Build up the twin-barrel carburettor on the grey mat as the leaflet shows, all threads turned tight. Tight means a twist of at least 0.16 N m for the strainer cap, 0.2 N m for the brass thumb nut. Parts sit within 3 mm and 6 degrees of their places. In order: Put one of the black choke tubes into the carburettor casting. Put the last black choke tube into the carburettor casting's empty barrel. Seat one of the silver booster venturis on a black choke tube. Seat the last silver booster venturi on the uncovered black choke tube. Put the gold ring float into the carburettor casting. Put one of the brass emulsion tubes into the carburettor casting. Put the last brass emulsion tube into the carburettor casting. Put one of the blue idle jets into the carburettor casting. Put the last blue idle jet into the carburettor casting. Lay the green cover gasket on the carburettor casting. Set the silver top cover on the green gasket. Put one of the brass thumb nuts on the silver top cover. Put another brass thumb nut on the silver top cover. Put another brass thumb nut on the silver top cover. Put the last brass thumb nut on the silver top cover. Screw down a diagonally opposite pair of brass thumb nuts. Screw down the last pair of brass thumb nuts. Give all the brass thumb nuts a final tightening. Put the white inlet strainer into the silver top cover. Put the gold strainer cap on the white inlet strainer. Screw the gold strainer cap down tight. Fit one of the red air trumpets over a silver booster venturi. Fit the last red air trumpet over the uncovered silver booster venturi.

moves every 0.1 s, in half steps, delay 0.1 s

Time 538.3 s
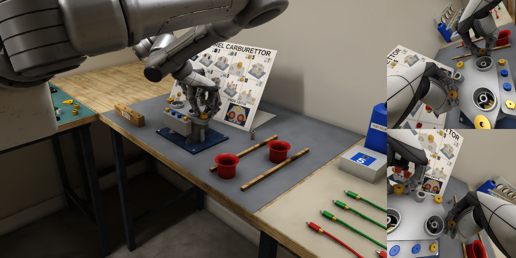C527 R504602481500600500597500524012t517538633i525562635m506569635r489546561e527511411 L495602518500600500402500520013t516463634i527435635m506433634r489455561e402498536

R503498492500502500500t501511496i500495498m501493497 Lt501488496i500506498m500506498r500500501
Rt500499500i501501500m501500500r500499501 Lt500501500i501501500m500501500r500501501
Rt500499500 L503498500i501500500m500500499
Ri500501500m500501500 Lm500499500
Rt500500499i499501500 Lt500499500i500500499m500498500
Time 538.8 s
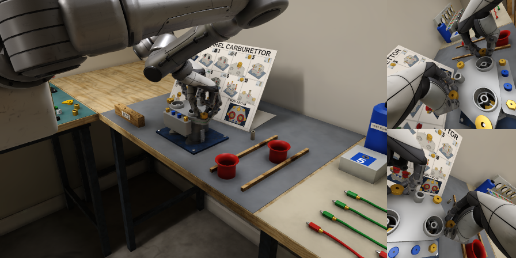C527 R505602481500600500597500523017t516534634i527564635m507571636r489545561e527511411 L496602518500600500402500521017t516467634i528434635m506432635r489454561e403498536

Rt500499499i499503499m500503499 Lt500501499i501498499m500496500
Rt499494499i500508499m500506499r500499503 Lt499506499i500493500m500492500r500501503
R499500496500496500500t499492500i499511499m500507500r500499506 L500498497500498500500t499508499i498490500m501492500r500501506
R499498496500480500500i499509500r500499506 L499498496500482500500t499506500i498493501m501496501r500501506
R499498499500462500500t500498501i499503501m500501501r500500506e512488478 L499498496500464500500t500502501i498497501r500501506
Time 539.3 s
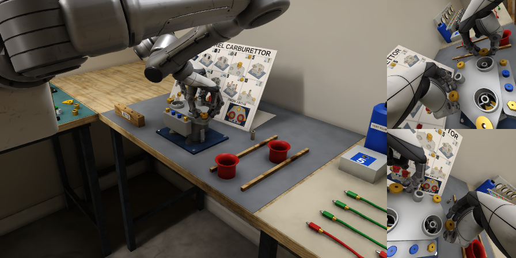C527 R505602480500600500597500526033t515527633i526574635m507577635r489544566e528511411 L496602518500600500402500519033t515474633i527426635m506423635r489456566e403498536

R500498497500446500500m500498500r500500504 L499498499500446500500t500499501m500502501r500501504e481548515
R499496496500434500500m500497500r500500503 L499498499500434500500i499501500m500502500
R502498496501430501500 L500498497501432499500r500500501
R502500496501434501500e524494447 L502496496503434500500r500500501e523526495
R500498497501448501500 L500498494501448501500
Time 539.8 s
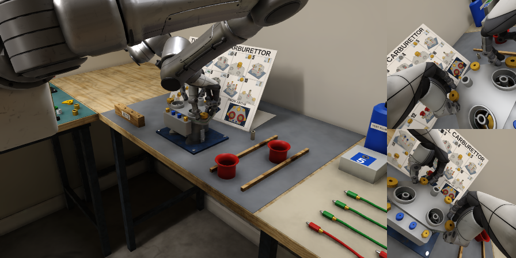C527 R505602480501600500569500572033t515526634i525576636m507575635r489544571e533508400 L496602518500600500406500465033t515474634i526425635m507425636r489457571e398509540

R500498497501464501500 L499500496501464501500
R499498499501480501500 L499500499501480499500
L499498499
R499498499
hold
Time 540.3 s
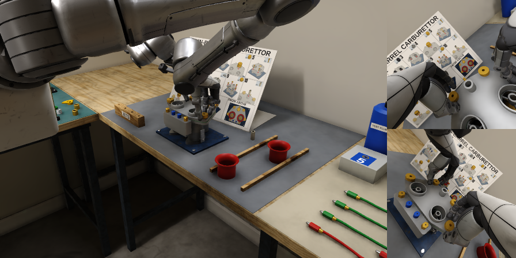C527 R505602480500600500550500587033t515526634i525575636m507575635r489544571e535506394 L496602518501600500417501444032t515474634i526425635m507425636r489457571e402511539

hold
hold
hold
L499498496
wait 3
Rt501503500i500496500m500496500 L499498499499502501500t501496500i500504500m500504500
